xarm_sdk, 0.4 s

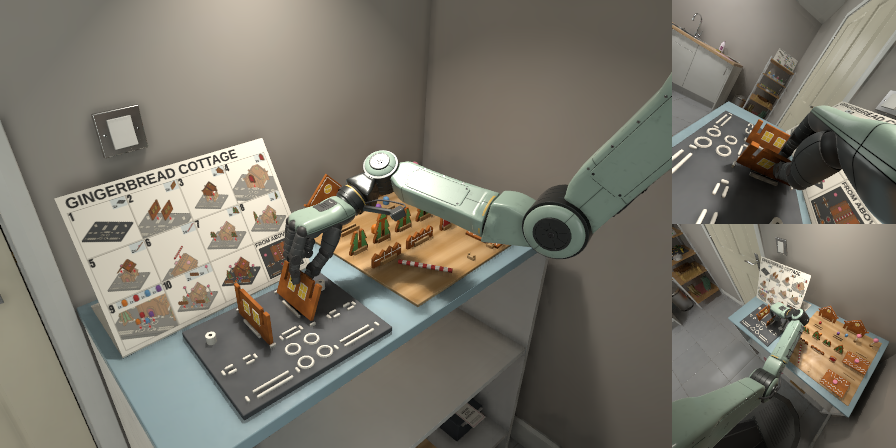R 482 471 79, -15 43 -89, -7 89 44, 0, tips 20 45 148, 22 66 150, 8 54 76, -14 52 67. Camera -253 689 631, 80 -32 -50, -39 -92 -4
arm.set_servo_cartesian([482.4, 471.0, 78.6, 153.6, -5.9, -172.8])
arm.set_gripper_position(0)
arm.move_thumb(19.6, 45.2, 148.2)
arm.move_index(21.9, 66.0, 149.7)
arm.move_middle(8.3, 53.7, 75.7)
arm.move_ring(-13.6, 51.8, 67.2)

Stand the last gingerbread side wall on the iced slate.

arm.set_servo_cartesian([484.9, 471.0, 77.8, 153.7, -5.8, -172.8])
arm.set_gripper_position(2)
arm.move_thumb(21.3, 55.2, 145.2)
arm.move_index(23.7, 56.7, 146.9)
arm.move_middle(8.2, 53.7, 76.3)
arm.move_ring(-13.6, 51.8, 67.1)
